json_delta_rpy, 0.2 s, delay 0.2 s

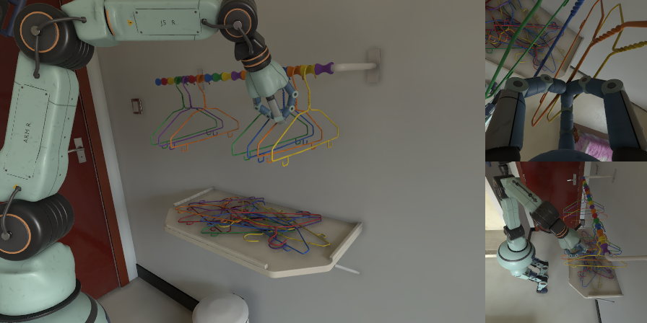R 426 -333 392, 54 -1 -84, 3 -100 3, 0, tips 0 -9 132, 5 6 133, -6 5 133. Base. Camera -181 -710 490, 74 62 -27, 63 -78 -7

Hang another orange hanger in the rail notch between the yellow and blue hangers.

{"arm": {"position": {"x": 0.7, "y": -0.6, "z": -0.5}, "grip": 0.16, "thumb": {"thumb_x": 0.0, "thumb_y": -3.2, "thumb_z": 0.7}, "index": {"index_x": 3.4, "index_y": 1.8, "index_z": 0.7}, "middle": {"middle_x": -2.5, "middle_y": 1.5, "middle_z": 0.9}}}
